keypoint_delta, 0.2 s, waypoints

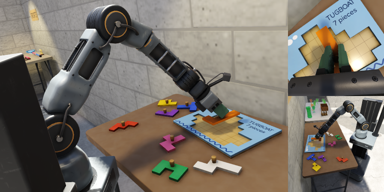R 223 415 845, 63 78 2, 5 -1 -100, 13. Base. Camera 502, -6 34 94, 99 16 0

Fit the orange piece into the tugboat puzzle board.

R512515498500500492499500517 B500500500
